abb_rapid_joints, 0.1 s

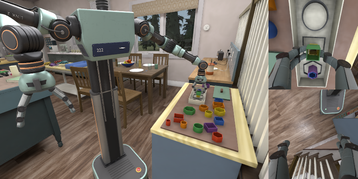R joints -19 111 130 -86 62 133, 363 -368 309, 0 0 -100, 0 100 0, 126, tips 0 -75 146, 12 74 147, -12 74 147. L joints -18 66 54 82 -61 -13, 258 718 64, 1 -2 -100, -90 -44 0, 31, tips 0 24 145, 12 -24 146, -12 -24 146. Torso joints 842. Base. Camera 849 -337 534, -78 51 -36, 56 83 -5
T_ROB_R: MoveAbsJ [-19.2,111.4,130.0,-86.4,61.7,132.7], vmax, fine, tool0;
T_ROB_R: g_MoveTo 126.1;
T_ROB_R: Set_thumb [0.0,-74.9,145.6];
T_ROB_R: Set_index [11.5,73.7,146.7];
T_ROB_R: Set_middle [-11.5,73.7,146.7];
T_ROB_L: MoveAbsJ [-18.3,65.6,53.8,82.5,-61.1,-12.7], vmax, fine, tool0;
T_ROB_L: g_MoveTo 31.5;
T_ROB_L: Set_thumb [0.0,24.4,145.0];
T_ROB_L: Set_index [11.5,-24.2,146.0];
T_ROB_L: Set_middle [-11.5,-24.2,146.0];
Set_torso [841.5];
Set_base [0.0,0.0,0.0];

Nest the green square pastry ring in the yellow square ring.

T_ROB_R: MoveAbsJ [-19.2,111.4,130.0,-86.5,61.8,132.7], vmax, fine, tool0;
T_ROB_R: Set_index [11.5,73.6,146.8];
T_ROB_R: Set_middle [-11.5,73.6,146.8];
T_ROB_L: MoveAbsJ [-16.9,64.4,52.8,81.0,-61.3,-13.2], vmax, fine, tool0;
T_ROB_L: g_MoveTo 16.8;
T_ROB_L: Set_thumb [0.0,15.4,142.5];
T_ROB_L: Set_index [11.5,-16.3,144.0];
T_ROB_L: Set_middle [-11.5,-17.0,144.3];
Set_base [0.0,0.1,0.0];
